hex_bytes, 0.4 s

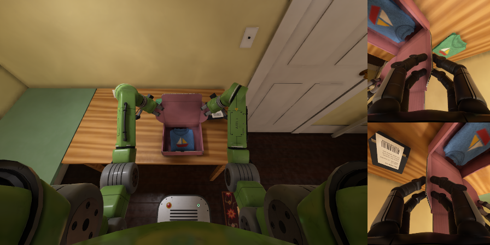R 127 615 483, -32 86 39, -77 1 -64, 4, tips 18 -10 146, 18 10 146, -18 11 147, -18 -11 146. L -144 616 483, 32 87 38, -76 0 65, 4, tips 18 10 147, 18 -10 147, -18 -11 147, -18 11 147. Base. Head 0 57. Camera 838, 0 84 54, 100 0 0

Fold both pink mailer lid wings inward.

7FA80E80180F7F9829FFF8008008008008008008008008008008008007F67FE7FE7E98027DCFFF800800800800800800800800800800800800800800800800800
